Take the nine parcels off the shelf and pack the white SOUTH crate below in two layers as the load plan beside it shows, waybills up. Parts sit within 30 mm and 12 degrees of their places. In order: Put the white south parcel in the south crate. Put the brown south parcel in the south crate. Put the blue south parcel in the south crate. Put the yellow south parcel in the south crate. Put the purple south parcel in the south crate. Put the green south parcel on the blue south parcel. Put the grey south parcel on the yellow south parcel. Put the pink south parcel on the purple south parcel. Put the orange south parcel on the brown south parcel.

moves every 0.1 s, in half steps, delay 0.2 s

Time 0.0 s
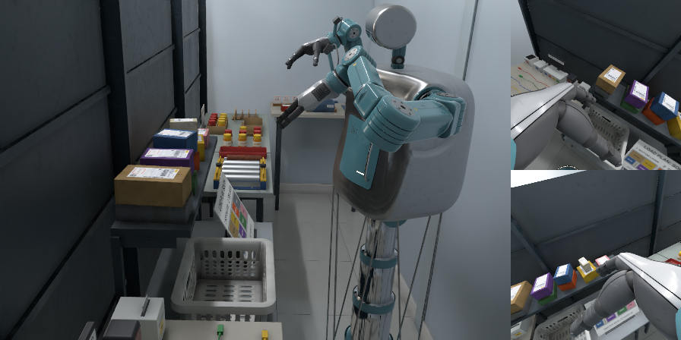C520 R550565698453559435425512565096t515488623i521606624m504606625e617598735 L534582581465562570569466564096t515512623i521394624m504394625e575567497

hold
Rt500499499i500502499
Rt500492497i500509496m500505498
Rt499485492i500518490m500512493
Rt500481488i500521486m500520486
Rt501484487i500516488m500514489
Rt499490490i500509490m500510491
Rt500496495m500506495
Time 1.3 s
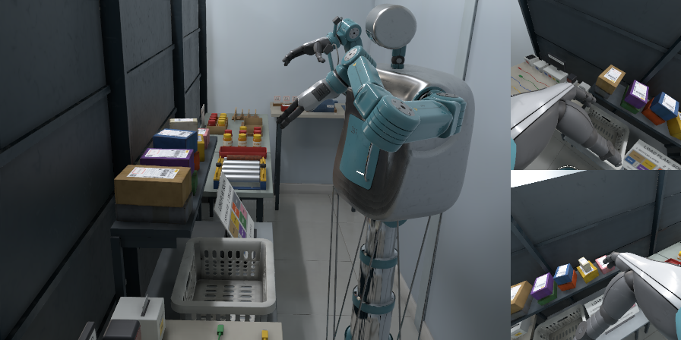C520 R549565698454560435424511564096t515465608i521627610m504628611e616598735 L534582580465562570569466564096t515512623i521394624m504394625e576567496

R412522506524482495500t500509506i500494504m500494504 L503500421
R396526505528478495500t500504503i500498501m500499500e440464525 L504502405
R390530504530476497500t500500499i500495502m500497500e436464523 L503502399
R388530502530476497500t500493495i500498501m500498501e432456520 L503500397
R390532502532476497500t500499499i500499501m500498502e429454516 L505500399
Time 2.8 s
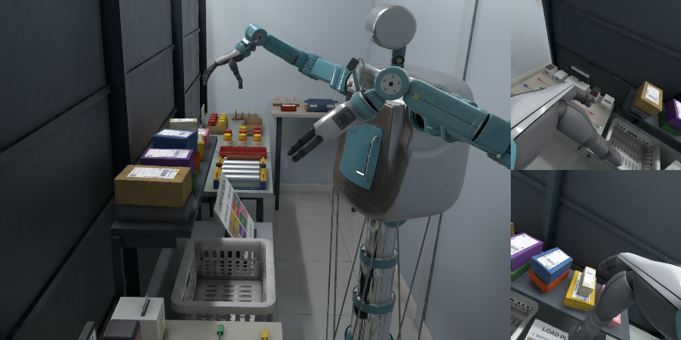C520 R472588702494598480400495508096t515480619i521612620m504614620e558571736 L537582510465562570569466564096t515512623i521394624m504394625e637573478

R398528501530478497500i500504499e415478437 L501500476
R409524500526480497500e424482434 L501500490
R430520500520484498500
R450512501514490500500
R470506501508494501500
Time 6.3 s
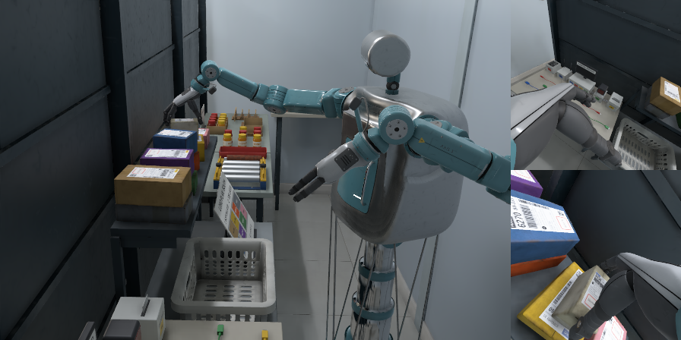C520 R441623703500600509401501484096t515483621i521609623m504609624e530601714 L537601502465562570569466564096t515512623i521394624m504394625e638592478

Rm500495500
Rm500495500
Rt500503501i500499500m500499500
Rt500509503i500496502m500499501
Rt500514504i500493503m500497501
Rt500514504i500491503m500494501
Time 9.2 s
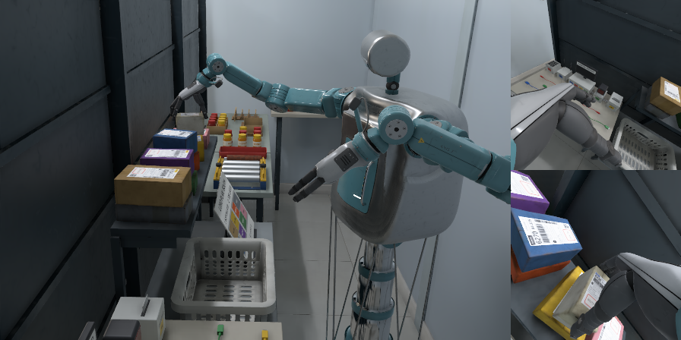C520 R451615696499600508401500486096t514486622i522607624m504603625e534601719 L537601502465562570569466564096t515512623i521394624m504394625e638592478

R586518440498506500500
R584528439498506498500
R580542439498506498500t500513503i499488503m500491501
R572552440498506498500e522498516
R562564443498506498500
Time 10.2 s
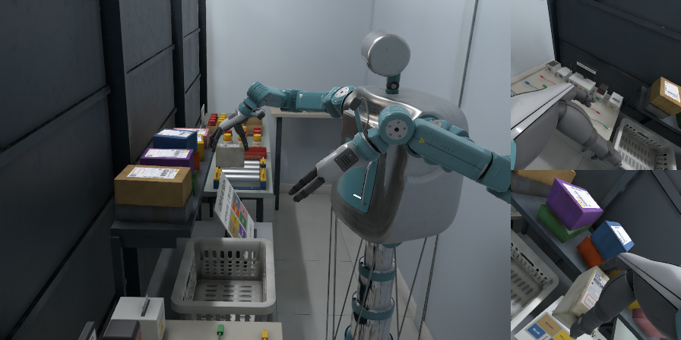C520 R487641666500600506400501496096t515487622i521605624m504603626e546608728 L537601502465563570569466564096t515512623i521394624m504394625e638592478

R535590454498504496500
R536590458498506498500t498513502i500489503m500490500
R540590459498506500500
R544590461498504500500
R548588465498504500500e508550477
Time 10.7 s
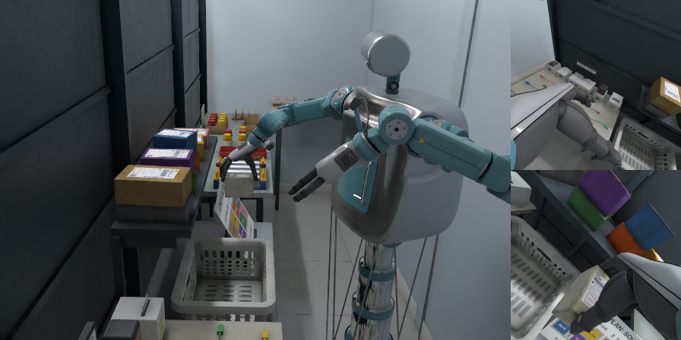C520 R498668653502600504400502502096t516489623i521607623m504604625e544621721 L537601502465563570569466564096t515512623i521394624m504394625e638592478

R553586466498506500500e510550477
R559582467498506500500
R561578469500506500500
R557566472502508502500t497512502
R550552474504508502500
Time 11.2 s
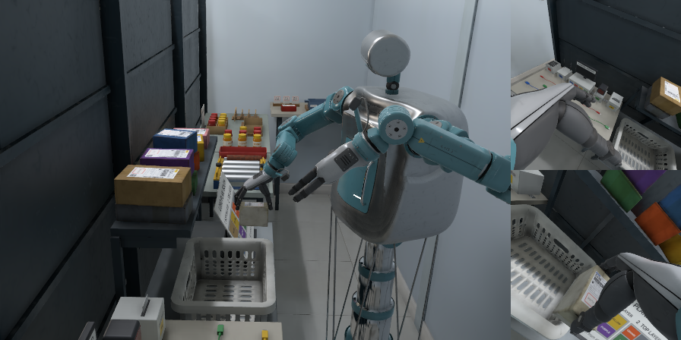C520 R513690644502600503400502507096t516489623i521607623m504604625e548636715 L537601502465563570569466564096t515512623i521394624m504394625e638592478

R538534478504506500500
R527522485
R515510492502502500500
R506504497
hold
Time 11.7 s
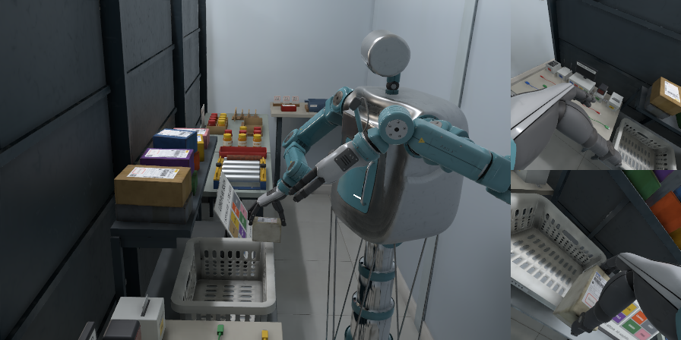C520 R520697640501600505401501511096t514489623i521606623m504604625e551645708 L537601502465563570569466564096t515512623i521394624m504394625e638592478

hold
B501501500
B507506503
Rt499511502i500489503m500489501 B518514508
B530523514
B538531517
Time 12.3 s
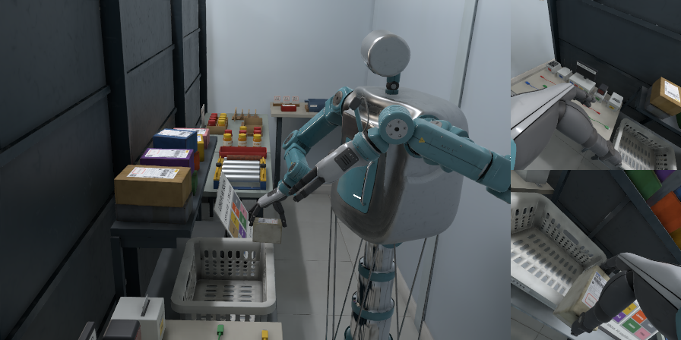C520 R519697637501600505401501510096t514489623i521606623m504604625e547645703 L537600500465563569568466565096t515512623i521394624m504394625e637592474

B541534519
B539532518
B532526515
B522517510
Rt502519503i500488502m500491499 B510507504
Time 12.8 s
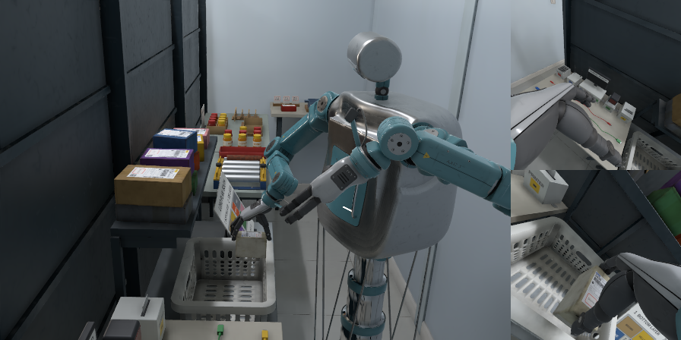C520 R503697608501600506400501504096t514490623i521604624m504602626e527645676 L529601471460562567564466569096t515512623i521394624m504394625e631592454

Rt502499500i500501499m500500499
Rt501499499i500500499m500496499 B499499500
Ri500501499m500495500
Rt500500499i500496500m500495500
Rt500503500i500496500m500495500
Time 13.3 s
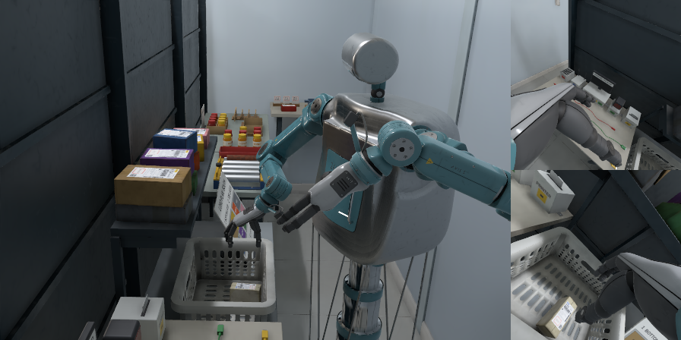C520 R500697603501600505400501503074t515501625i521594626m504589625e524645673 L528600467459563567563466570096t515512623i521394624m504394625e631592452

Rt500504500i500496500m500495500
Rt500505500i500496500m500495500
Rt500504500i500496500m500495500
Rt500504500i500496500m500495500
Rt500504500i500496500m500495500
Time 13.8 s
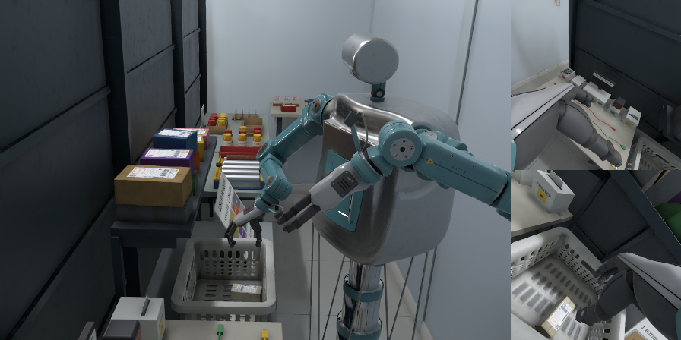C520 R500697603501600505400501503062t515506625i521587626m504581625e524645673 L528601467459563567563466570096t515512623i521394624m504394625e631592451

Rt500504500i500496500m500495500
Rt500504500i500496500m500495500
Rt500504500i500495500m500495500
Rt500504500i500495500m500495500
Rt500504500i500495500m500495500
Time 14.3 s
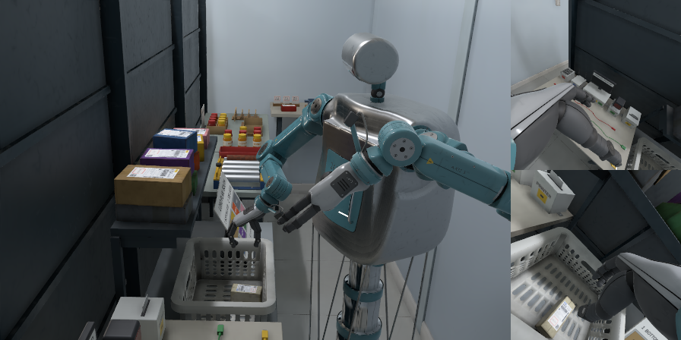C520 R500697603501600505400501503049t515512625i521581626m504573625e524645673 L528601467459563567563466570096t515512623i521394624m504394625e631592451

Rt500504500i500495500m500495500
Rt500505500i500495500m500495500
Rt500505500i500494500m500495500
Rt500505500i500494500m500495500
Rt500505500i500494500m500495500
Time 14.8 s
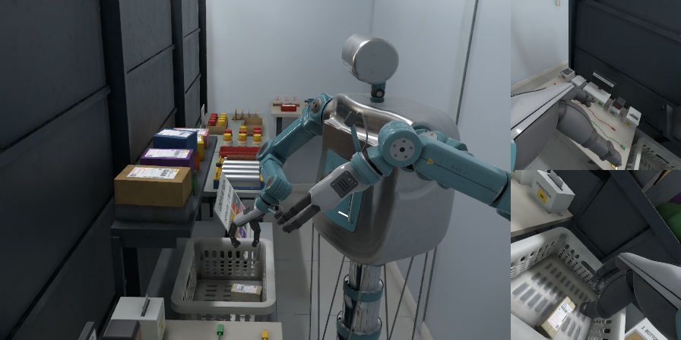C520 R500697603501600505400501503035t515519625i521572626m504565625e524645673 L528601467459562567563466570096t515512623i521394624m504394625e631592451

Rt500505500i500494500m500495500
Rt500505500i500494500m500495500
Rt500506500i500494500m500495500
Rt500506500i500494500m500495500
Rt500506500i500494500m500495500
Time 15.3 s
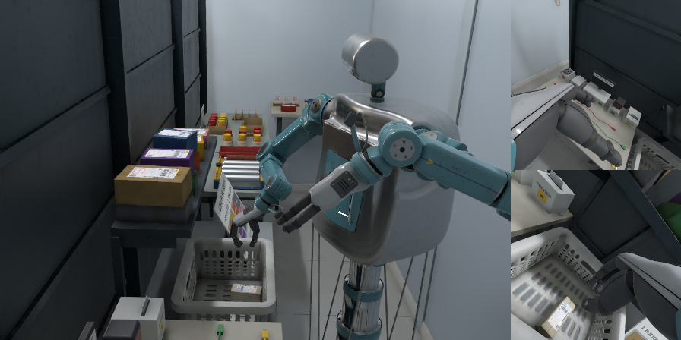C520 R500697603501600505400501503020t515525625i521564626m504558625e524645673 L528601467459562567563466570096t515512623i521394624m504394625e631592451

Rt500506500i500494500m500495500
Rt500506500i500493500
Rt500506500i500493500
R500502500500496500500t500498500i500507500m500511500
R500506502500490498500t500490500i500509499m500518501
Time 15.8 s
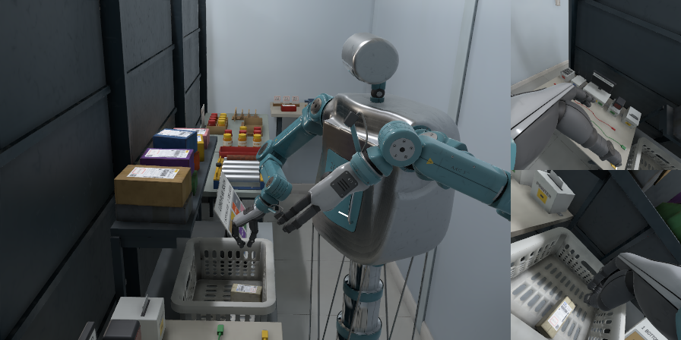C520 R500697603501600505400501503003t516535625i521554626m504551626e524645673 L528601467459562567563466570096t515512623i521394624m504394625e631592451

R500512504500482498500t500485499i500517500m500521500
R500520504498474496500t500483500i500517500m500518500
R498524506498468496500t500482500i500521500m500517499
R498524506498464496500t500482500i500521499m500517499
R498524504498462496500t500483500i500518500m500516500
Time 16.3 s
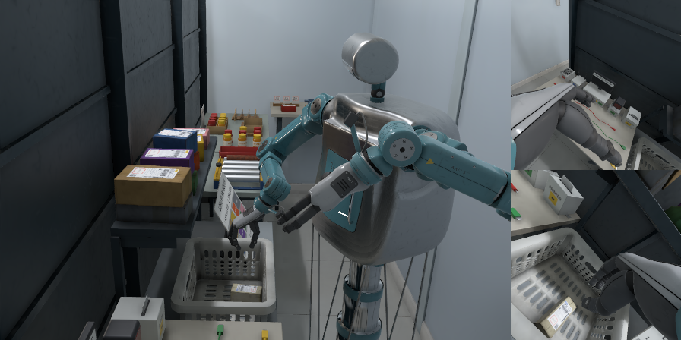C520 R500701604502600505401503484046t515516625i521576626m504579626e524641678 L528601467459562567563466570096t515512623i521394624m504394625e631592451

R498526504498462494500i500511500m500510500
R498526506498464494500
R500526506498464496500
R500526506498464496500
R498526504498464496500
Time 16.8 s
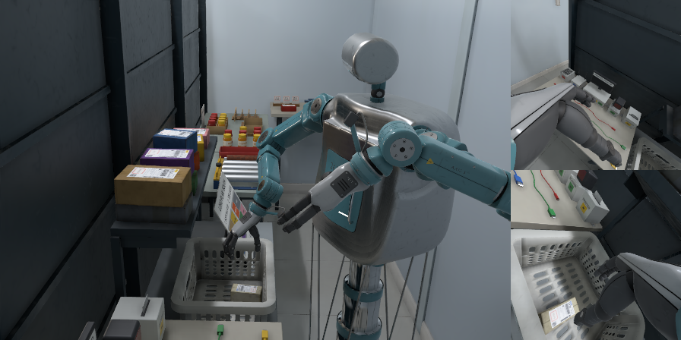C520 R499708605505600505413507451080t515499625i521594626m504594625e524635684 L528601467459562567563466570096t515512623i521394624m504394625e631592451

R498524504498464494500
R500526504498464494500
R498526506498464496500
R498526506498462496500e480482494
R500528506498462494500
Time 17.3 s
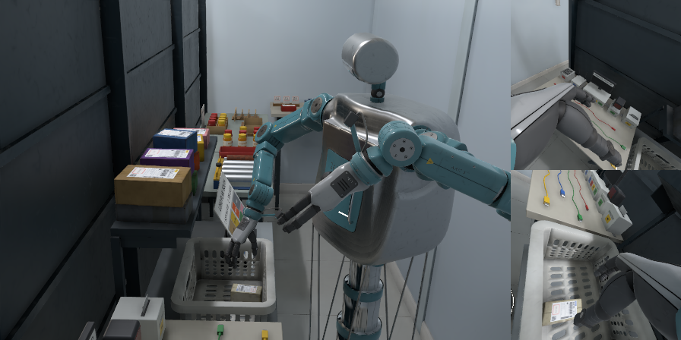C520 R499715606507600506434509425080t515499625i521594626m504594625e522631686 L528601467459563567563466570096t515512623i521394624m504394625e631592451

R500534506498464494500
R504546508498464494500
R508558512498464496500
R510566514498466496500
R510564512500470496500
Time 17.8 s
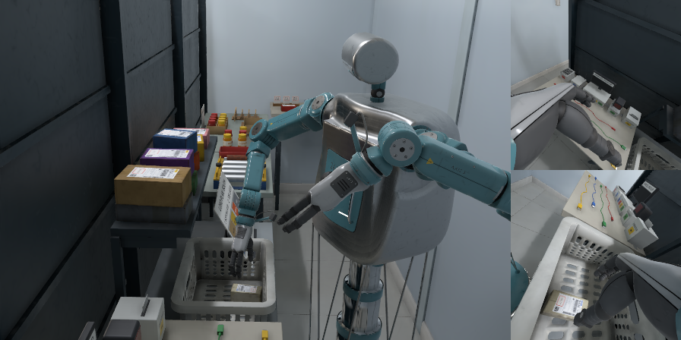C520 R500724608510599507460510409080t515499625i521594626m504594625e515628681 L528601467459563567563466570096t515512623i521394624m504394625e631592451

R508554510500476498500
R508538508500482498500
R504524508500490498500
hold
hold
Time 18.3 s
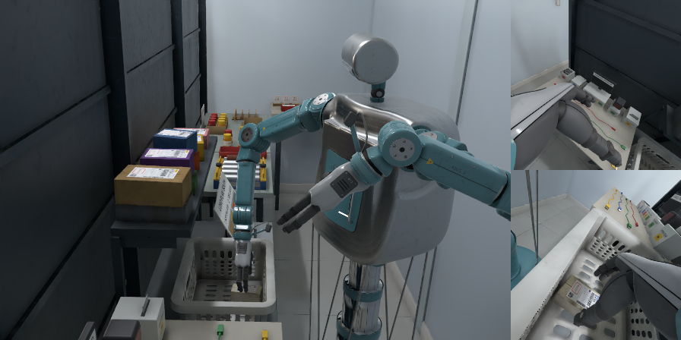C520 R502738611510599508482510402080t515499625i521594626m504594625e505627667 L528601467459563567563466570096t515512623i521394624m504394625e631592451

hold
hold
R500516498t500501500m500498500
R502534496t500504500i500497500m500495500
R502542496m500495500
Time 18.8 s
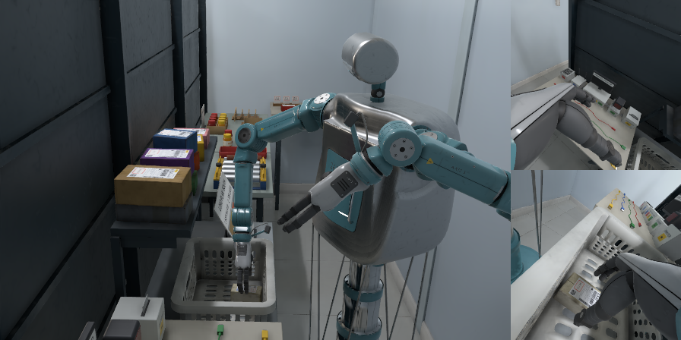C520 R502739611511599508483510402079t515499625i521594626m504594625e505627665 L528601467459563567563466570096t515512623i521394624m504394625e631592451

R502542498t500503500i500497500m500495500
R500536500t500503500i500497500m500496500
R500528500t500503500i500497500
R500516500t499503500i500497500
Rt499500500i500501500
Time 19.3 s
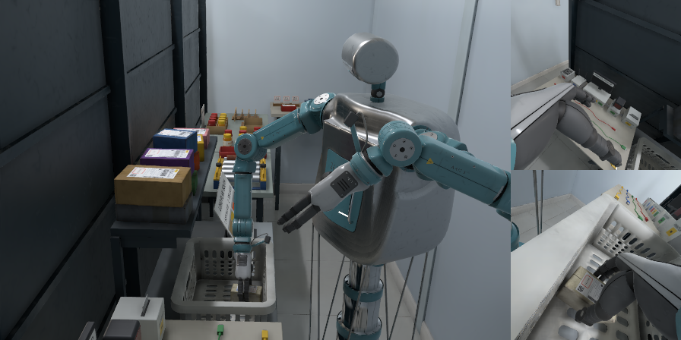C520 R502750610511599508483510402067t516505625i521589626m504587625e504633656 L528601467459563567563466570096t515512623i521394624m504394625e631592451

Rt500505500i500498500m500498500
Rt500503500i500497500m500497500
Rt500503500m500495500
Rt500503500i500497500m500495500
Ri500497500m500495500
Rt500503500i500497500m500495500
